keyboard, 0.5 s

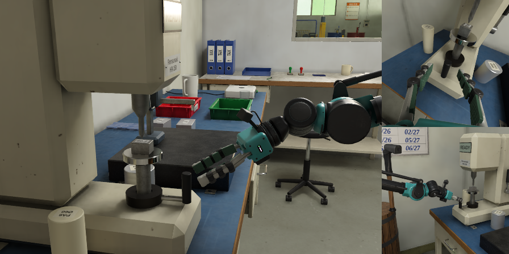R 27 329 816, -87 48 -13, -14 0 99, 65. Camera 1450, 0 26 97, 100 0 0

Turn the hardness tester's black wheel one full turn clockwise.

> d51 r31 w6 z4
